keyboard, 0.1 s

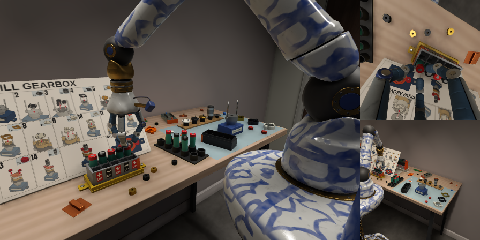R -156 234 524, 1 100 1, -82 1 -57, 29, tips 0 -23 146, 19 11 146, -19 11 146. Base. Camera 332, 1 30 95, 100 -2 0

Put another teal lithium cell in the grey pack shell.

> d5 r10 w6 e1 z2 thumb 0 -1 0
